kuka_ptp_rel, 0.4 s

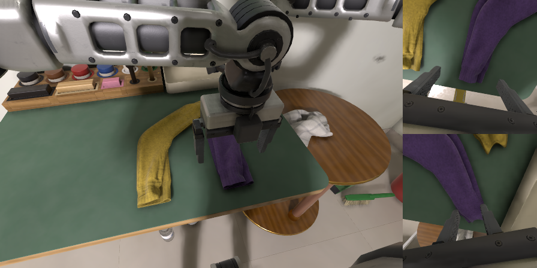R joints 106 44 -111 84 -77 81 -76, 511 -259 841, 0 0 -100, 92 39 0, 41. L joints 101 -9 -94 90 -79 85 -85, 316 -132 857, 1 0 -100, -5 -100 0, 110. Torso joints 278. Base. Head -15 48. Camera 116 -20 1150, 65 -17 -74, -26 -97 0

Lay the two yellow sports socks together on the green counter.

R: PTP_REL {A1 2.11, A2 -3.33, A3 -1.71, A4 -0.93, A5 2.20, A6 -0.44, A7 15.70}
L: PTP_REL {A1 2.91, A2 9.10, A3 0.04, A4 9.57, A5 0.25, A6 -0.44, A7 -1.22}
